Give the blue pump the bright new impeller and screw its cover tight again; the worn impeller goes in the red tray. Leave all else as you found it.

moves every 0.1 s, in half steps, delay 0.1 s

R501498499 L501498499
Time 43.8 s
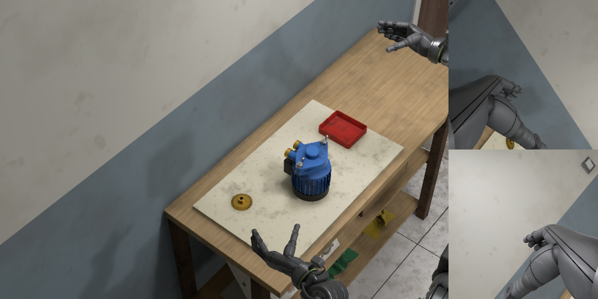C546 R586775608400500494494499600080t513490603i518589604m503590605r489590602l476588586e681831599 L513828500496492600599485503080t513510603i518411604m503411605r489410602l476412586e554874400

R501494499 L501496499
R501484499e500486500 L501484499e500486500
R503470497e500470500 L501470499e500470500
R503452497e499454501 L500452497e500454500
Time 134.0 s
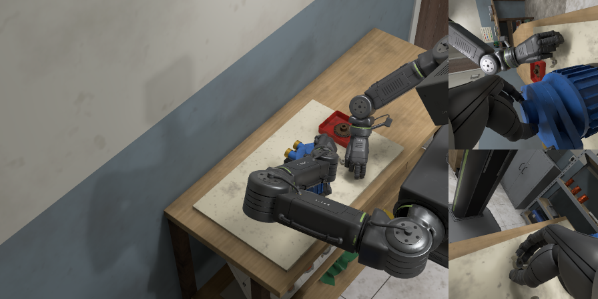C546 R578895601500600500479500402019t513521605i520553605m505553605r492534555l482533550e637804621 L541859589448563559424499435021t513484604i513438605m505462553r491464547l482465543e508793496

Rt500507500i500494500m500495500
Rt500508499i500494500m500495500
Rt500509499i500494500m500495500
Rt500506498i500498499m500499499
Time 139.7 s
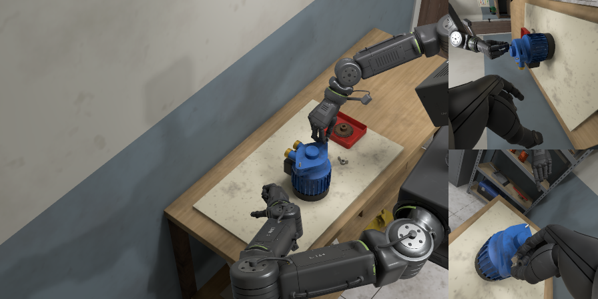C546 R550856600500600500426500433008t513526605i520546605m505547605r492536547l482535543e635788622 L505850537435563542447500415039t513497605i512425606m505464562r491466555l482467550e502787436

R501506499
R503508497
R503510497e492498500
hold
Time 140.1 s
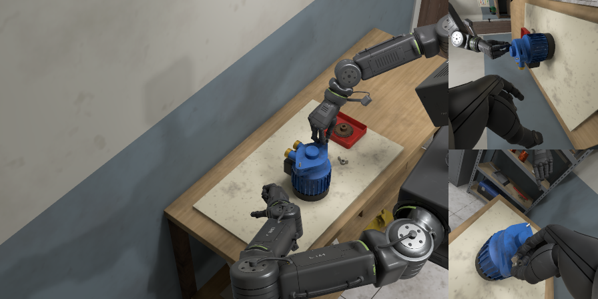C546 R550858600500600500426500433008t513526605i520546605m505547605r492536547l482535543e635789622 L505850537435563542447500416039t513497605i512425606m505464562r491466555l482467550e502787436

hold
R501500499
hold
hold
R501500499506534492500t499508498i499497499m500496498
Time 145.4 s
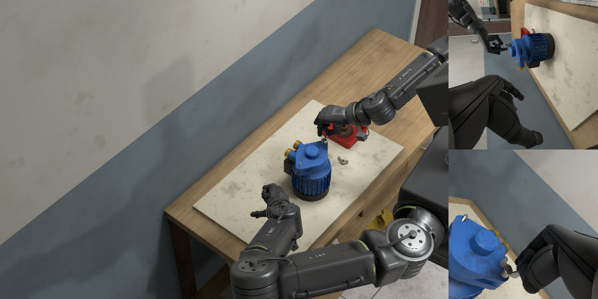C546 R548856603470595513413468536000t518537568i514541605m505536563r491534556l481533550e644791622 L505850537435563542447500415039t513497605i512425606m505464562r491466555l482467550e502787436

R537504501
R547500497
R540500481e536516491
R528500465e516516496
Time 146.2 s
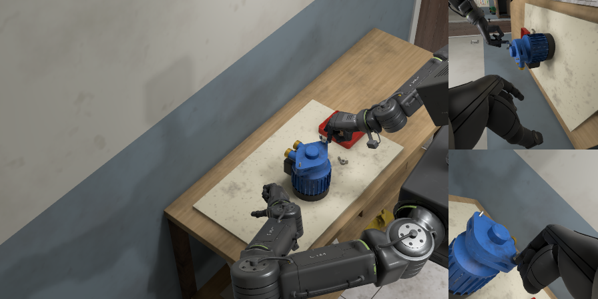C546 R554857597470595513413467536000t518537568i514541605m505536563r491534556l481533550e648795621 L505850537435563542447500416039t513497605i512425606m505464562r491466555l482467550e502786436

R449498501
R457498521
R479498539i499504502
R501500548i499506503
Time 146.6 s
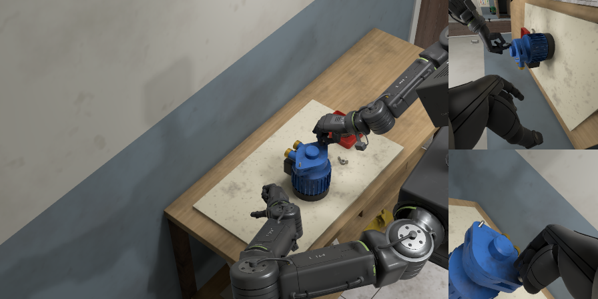C546 R547857597470595513413468536000t518537568i516534602m505536563r491534556l481533550e640795622 L505850537435563542447500415039t513497605i512425606m505464562r491466555l482467550e502787436

R526498545
R544500535i499505502
R553500516i499504501
R555500495e548500490
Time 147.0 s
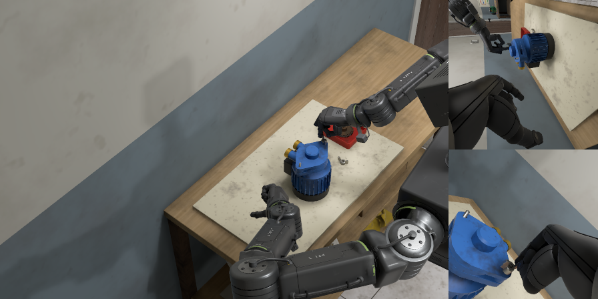C546 R550857604470595513413467536000t518537567i514541605m505536563r491534556l481533550e645794621 L505850537435563542447500415039t513497605i512425606m505464562r491466555l482467550e502787436

R542500472e527498497
R524500455
R497500448i500501500
R475500450499500499500
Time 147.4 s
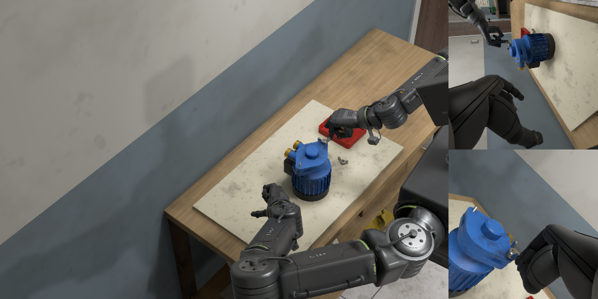C546 R556857601470594513413467536000t518537567i514540605m505536563r491534556l481533550e651794620 L505850537435563542447500416039t513497605i512425606m505464562r491466555l482467550e502787436

R457498466
R448498483
R452498507i499503501
R462498527i499503501
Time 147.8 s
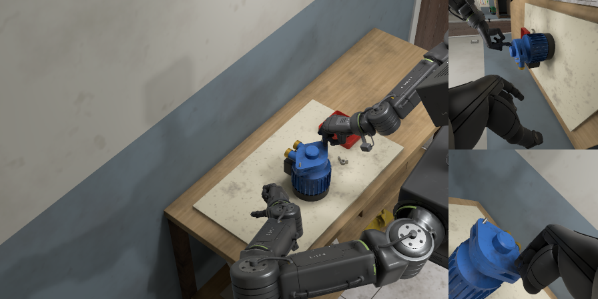C546 R550858596471595512413468537000t518537567i515538604m505536563r491534556l481533550e642795622 L505850537435563542447500415039t513497605i512425606m505464562r491466555l482467550e502787436

R485500542i499503501e503492500
R507500548i499503501e526490498
R530500543i499504501
R546500531i499504501
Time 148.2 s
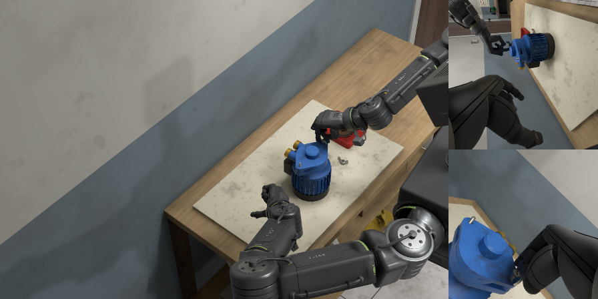C546 R547858602471595512412468536000t518537567i515539604m505536563r491534556l481533550e641794622 L505850537435563542447500415039t513497605i512425606m505464562r491466555l482467550e502786436

R553500510i499504501
R553498489i499504501
R539498469
R520500454
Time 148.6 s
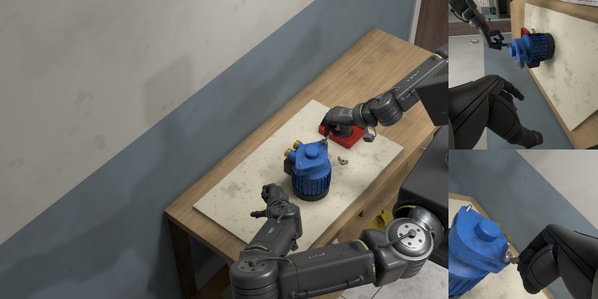C546 R554858604470595513413468537000t518537567i514543605m505536563r491534556l481533550e650794621 L505850537435563542447500416039t513497605i512425606m505464562r491466555l482467550e502786436

R493500449i499500500
R470500454i500499500
R454500469i500499500e430498511
R447500487i500498499
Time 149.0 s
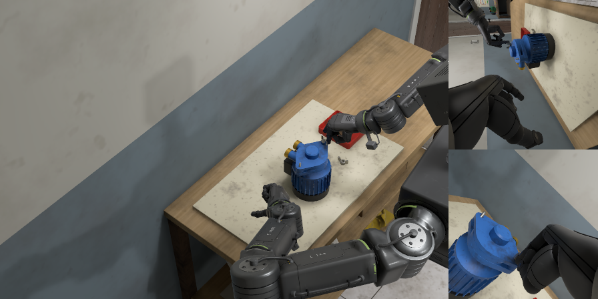C546 R554858597470595512413468537000t518537567i514542605m505536563r491534556l481533550e647796621 L505850537435563542446500416039t513497605i512425606m505464562r491466555l482467550e502786436

R452498510
R465498530i500501500
R490498542i499503501
R513498548
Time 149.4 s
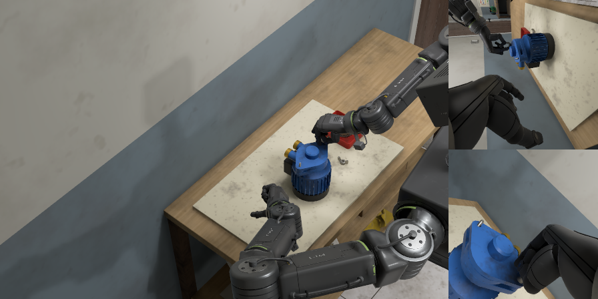C546 R546858598471595512412468536000t518537567i515536603m505536563r491534556l481533550e639795622 L505850537435563542447500415039t513497605i512425606m505464562r491466555l482467550e502786436

R536498541
R549500528i499503501
R555500506i499503501
R551500485
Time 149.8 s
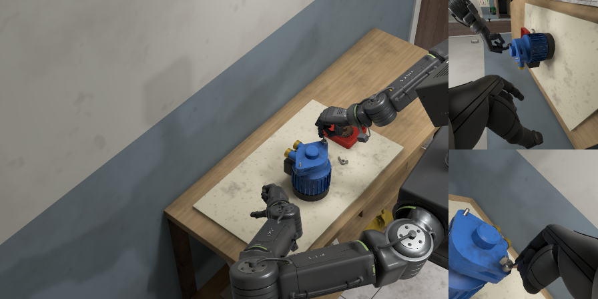C546 R551858604470595512413468536000t518537567i514542605m505536563r491534556l481533550e646794621 L505850537435563542447500415039t513497605i512425606m505464562r491466555l482467550e502786436

R535500464i500499500
R514500454e483502502
R487500452
R466500455
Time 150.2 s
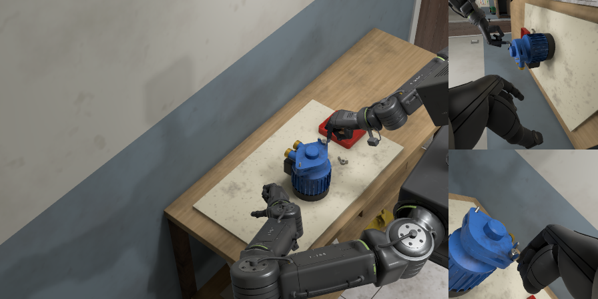C546 R556858600470595513413468537000t518537567i514546606m505536563r491534556l481533550e651795620 L505850537435563542447500416039t513497605i512425606m505464562r491466555l482467550e502787436

R456500473
R451498491i500497499
R459498512i500498499
R472498523i500498499
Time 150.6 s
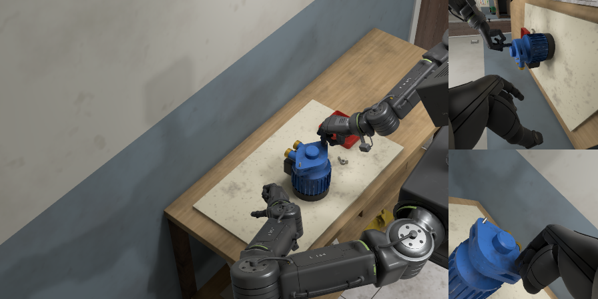C546 R549858596471595512413468537000t518537567i515538604m505536563r491534556l481533550e641795622 L505850537435563542447500415039t513497605i512425606m505464562r491466555l482467550e502787436

R491498525
R502500523
Ri499503502
R507500507i499504501
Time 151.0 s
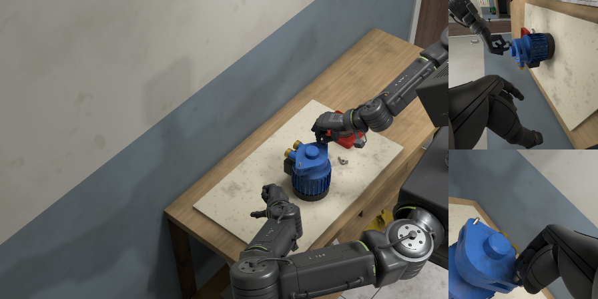C546 R547858600471595512412468536000t518537567i515536603m505536563r491534556l481533550e640795622 L505850537435563542447500415039t513497605i512425606m505464562r491466555l482467550e502787436

hold
Ri499503501
Ri499504501
hold
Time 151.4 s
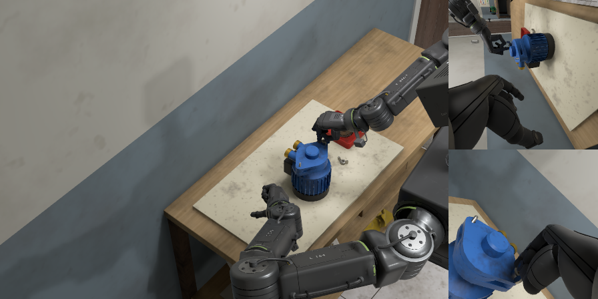C546 R547858600470595512413468536000t518537567i515537604m505536563r491534556l481533550e641795622 L505850537435563542447500415039t513497605i512425606m505464562r491466555l482467550e502787436

R503498500i499504501
R503484500i499507502
R504466502499500499500e506478500
R508462503489500474500i499506501
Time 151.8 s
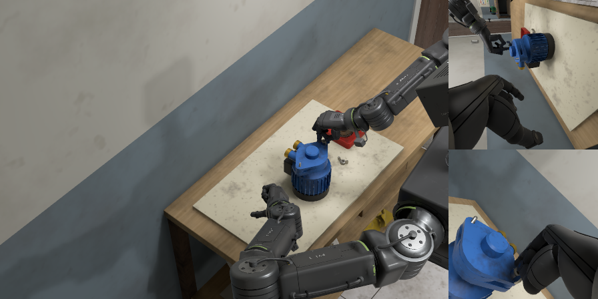C546 R547857600471595512413468537000t518537567i515539604m505536563r491534556l481533550e641795622 L505850537435563542447500416039t513497605i512425606m505464562r491466555l482467550e502787436

R516472502476500443500i499506501
R514484498475500438500i499504501
Ri500502501
Ri500499500
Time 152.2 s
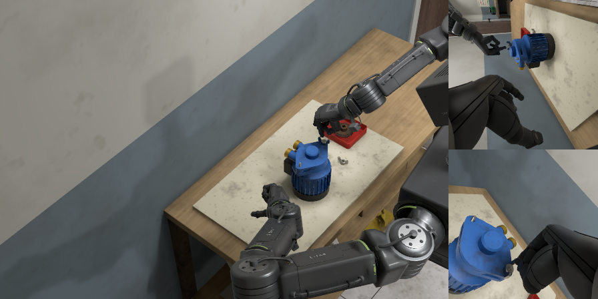C546 R550853601496600502408495539000t518537567i514541605m505536563r491534556l481533550e639786622 L505850537435563542447500415039t513497605i512425606m505464562r491466555l482467550e502787436

R504496496497500494500
hold
hold
hold
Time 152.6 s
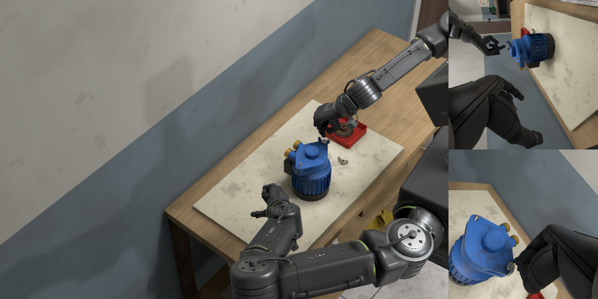C546 R550853600500600500408500539000t518537567i514540605m505536563r491534556l481533550e637784622 L505850537435563542447500416039t513497605i512425606m505464562r491466555l482467550e502787436

Rt500500501i500502501
Rt499499512i499512503m499500507
Rt497488530i500529504m499506524
Rt495465536i502537502m499528539l501500500
Rt496455525i506537498m501549535
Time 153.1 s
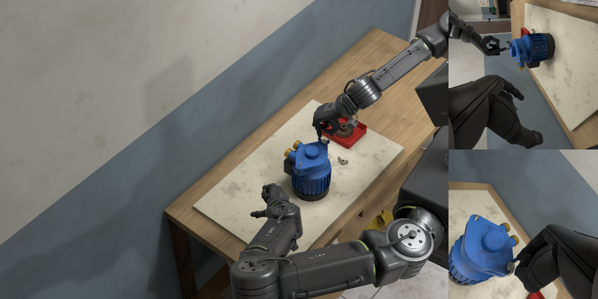C546 R550853600500600500408500539001t516534587i514557608m504537578r491534556l481533550e637784622 L505850537435563542447500416039t513497605i512425606m505464562r491466555l482467550e502787436

Rt498464509i505523496m501546519
Rt499481499i504514497m500528504
Rt500492498m500513499
Rm500505500
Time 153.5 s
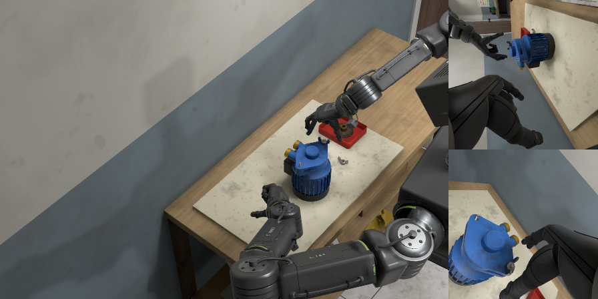C546 R550853600500600500408500539080t513492604i519585606m505586605r491534556l482533550e637784622 L505850537435563542447500415039t513497605i512425606m505464562r491466555l482467550e502787436

Rt500501500i500501500m500498500
R501498499501492499500t500508501i500494500m500491500
R500498497502482496500t500511501i500489500m500488500
R500498497502470493500t500514500i500489500m500488500
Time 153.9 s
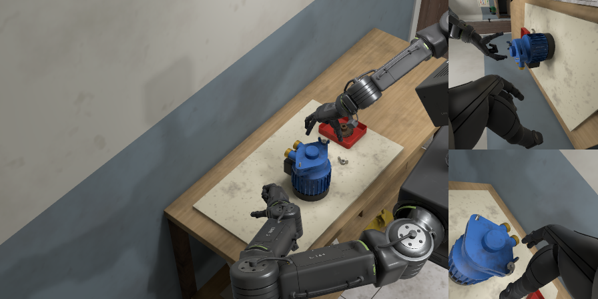C546 R550853600501600500407501537075t513495604i520583606m505583605r491534556l482533550e637784622 L505850537435563542447500416039t513497605i512425606m505464562r491466555l482467550e502787436

R500498497500462492500t499512500i500489500m500488500
R500496497502454490500t499512500i500488500m500488500
R500496497502446487500t500513500i500489500m500488500e497492500
R502496496502440487500t500514500i500489500m500488500
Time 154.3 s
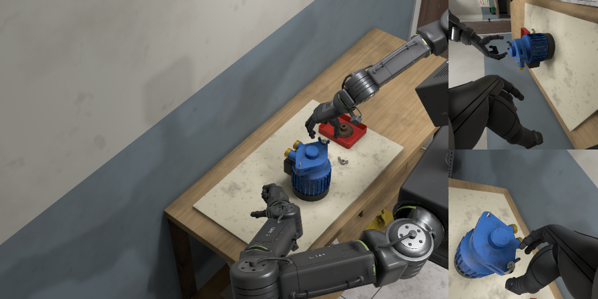C546 R550853600506600502401506516046t512510605i520568606m505568605r491534556l482533550e637782622 L505850537435563542447500416039t513497605i512425606m505464562r491466555l482467550e502787436

R502496496503436486500t500511500i500488500m500488500
R502496496503434486500t500509500i500494500m500495500
R502498496503434486500t500503500i500494500m500495500
R500498494502434484500i500498500m500499500
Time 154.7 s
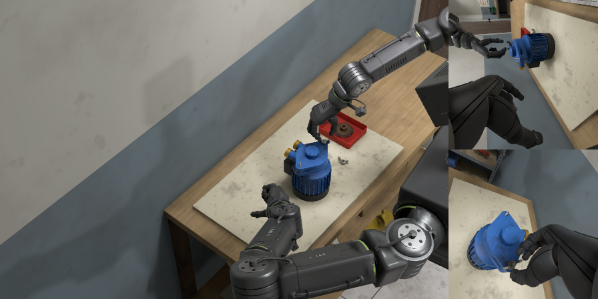C546 R550852600513599507403514480021t512523605i520557606m505557605r491534556l482533550e635781622 L505850537435563542447500415039t513497605i512425606m505464562r491466555l482467550e502786436

R500498494502436484500t501510497i499492498m500493498r500500499l500500499
R502498496502440487500t500502500i500499500m500499500r500499500l501500500e465498498
R502496496502448490500t501509497i500495498m500495498r500500499l500500499
R502498496502458490500t500496501i501503501m500502501r500500501l500500501
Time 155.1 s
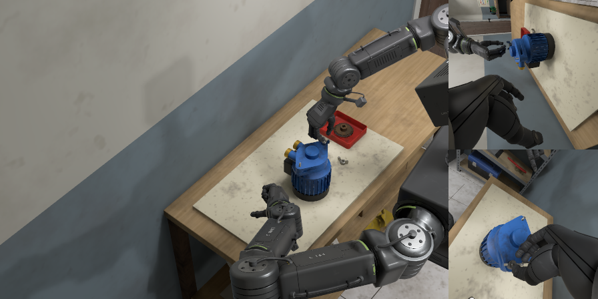C546 R550852599517598513418522448012t513528604i519552605m505553605r491534555l482533550e630780621 L505850537435563542447500415039t513497605i512425606m505464562r491466555l482467550e502787436

R502498496503466492500
R503510497502476493500i500503501
R503524497
R504530499
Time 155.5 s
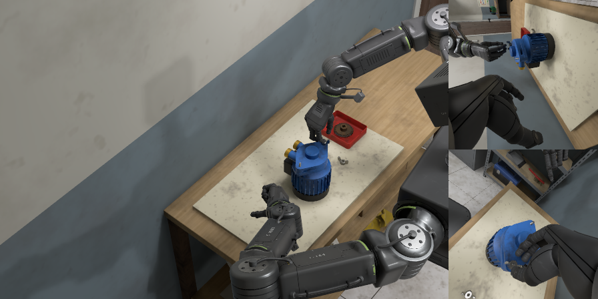C546 R550853599519597518430526434016t513525604i520554605m505554605r491534556l482533550e626780621 L505850537435563542447500415039t513497605i512425606m505464562r491466555l482467550e502787436

R501528499500500500500
R500518500500532500500
R497510500501574501500
R496502501501612501500
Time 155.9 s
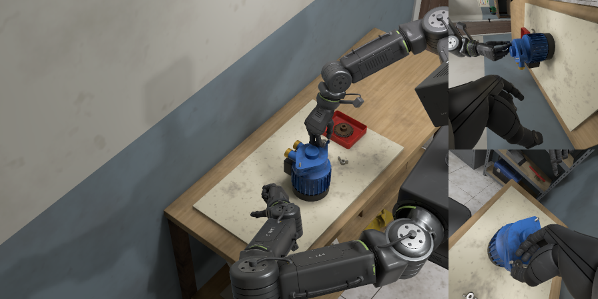C546 R550857599521596516426526439017t513524604i520554605m505554605r491534556l482533550e625783621 L505850537435563542447500416039t513497605i512425606m505464562r491466555l482467550e502787436

R496500501501630501500e508490500
R497500503500636503500
R496500504500638503500
R497500506500638503500e477498497
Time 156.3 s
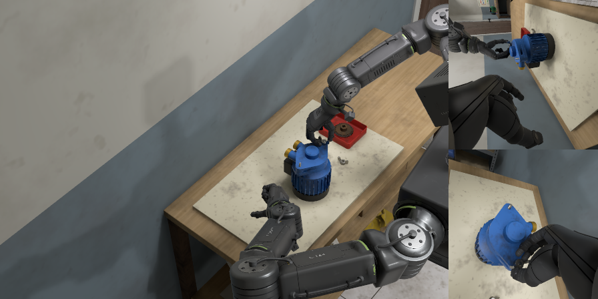C546 R550858599527596499404527503018t512524604i520554605m505555606r491534556l482533550e627781621 L505850537435563542447500415039t513497605i512425606m505464562r491466555l482467550e502786436

R498500507501638501500t501501500m500498499
R500500506501626501500
R500500506501606501500t502503500e461496493
R501500504501590501500t503503500e458490490
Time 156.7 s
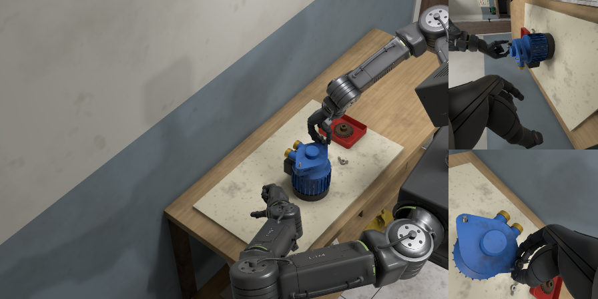C546 R549858600519596482432526568019t511523605i520554605m506555605r491534556l482533550e623781621 L505850537435563542447500415039t513497605i512425606m505464562r491466555l482467550e502787436

R504500504500580500500t503504500m500498500
R503500503500576500500e463492490
R504500502500576500500t504505499e459480486
R504500502501576499500e457468483
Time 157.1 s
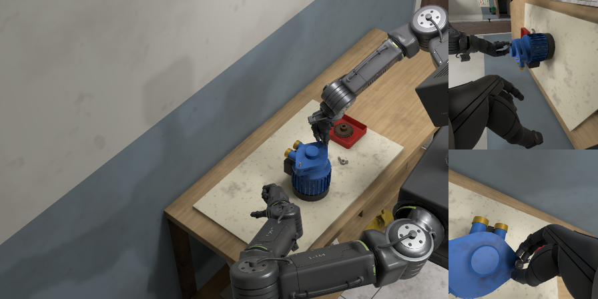C546 R549858600508597475469526591019t510522605i520554605m506555605r491534556l482533550e617780619 L505850537435563542447500415039t513497605i512425606m505464562r491466555l482467550e502787436

R506500503501576499500t505506499m499497499e451462477
R504500502501558499500t506506499e460468480
R504498502500536500500t507506499
R503498500t508507499
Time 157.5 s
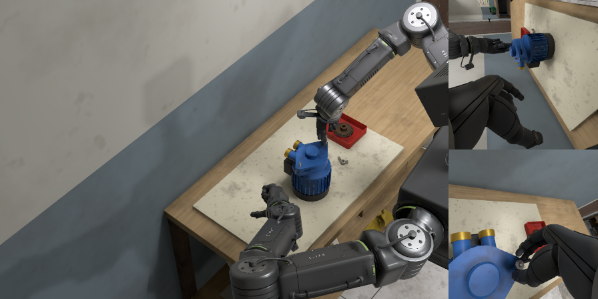C546 R549858600499597474506526596019t509522605i520554605m506556606r491534556l482533550e610774616 L505850537435563542447500415039t513497605i512425606m505464562r491466555l482467550e502787436

Rm498496499
Rt509507499m498495499
Rt510508499
Rt510508498
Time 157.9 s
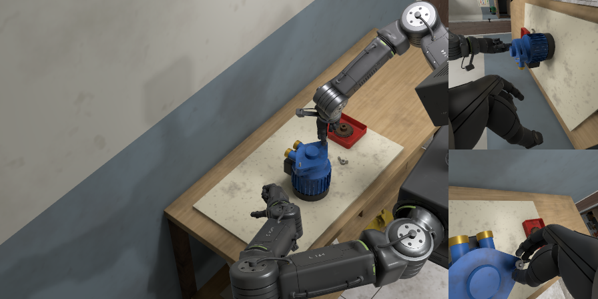C546 R549858601497597474509526596020t509522605i520554605m505556606r491534556l482533550e609773616 L505850537435563542447500415039t513497605i512425606m505464562r491466555l482467550e502786436

Rt510509498m499495498
R503500500500504500500t511509498m499494498
R503500503500526500500t511509498e483492491
R504500504500548500500e469482482
